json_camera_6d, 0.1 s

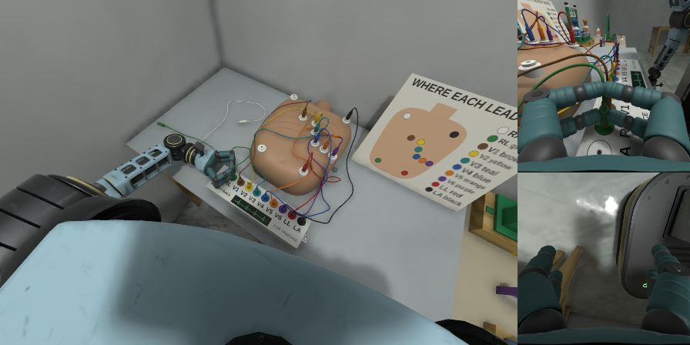R 240 664 701, -2 51 86, -96 -25 13, 112, tips 19 -66 131, 19 66 131, -19 66 131, -19 -66 131. L -70 4 558, 91 39 -13, -41 82 -40, 0, tips 19 5 108, 19 -5 108, -19 -10 107, -19 11 107. Base. Head 20 62. Camera 1359, 0 -47 -88
{"right": {"position": [0.240, 0.664, 0.701], "rotation": [-0.282, 0.824, -0.492, -0.959, -0.250, 0.131], "gripper": 0.112, "thumb": [0.019, -0.066, 0.131], "index": [0.019, 0.066, 0.131], "middle": [-0.019, 0.066, 0.131], "ring": [-0.019, -0.066, 0.131]}, "left": {"position": [-0.070, 0.004, 0.558], "rotation": [0.047, -0.418, -0.907, -0.412, 0.819, -0.399], "gripper": 0.000, "thumb": [0.019, 0.005, 0.108], "index": [0.019, -0.005, 0.108], "middle": [-0.019, -0.010, 0.107], "ring": [-0.019, 0.011, 0.107]}, "base": [0.000, 0.000, 0.000], "head": [0.341, 1.082]}

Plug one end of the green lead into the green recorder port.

{"right": {"position": [0.240, 0.664, 0.701], "rotation": [-0.282, 0.823, -0.494, -0.959, -0.250, 0.132], "gripper": 0.112, "thumb": [0.019, -0.066, 0.131], "index": [0.019, 0.066, 0.131], "middle": [-0.019, 0.066, 0.131], "ring": [-0.019, -0.066, 0.131]}, "left": {"position": [-0.070, 0.008, 0.566], "rotation": [0.046, -0.422, -0.905, -0.411, 0.818, -0.403], "gripper": 0.000, "thumb": [0.019, -0.004, 0.101], "index": [0.019, 0.009, 0.096], "middle": [-0.019, 0.004, 0.097], "ring": [-0.019, -0.003, 0.097]}, "base": [0.000, 0.000, 0.000], "head": [0.339, 1.082]}
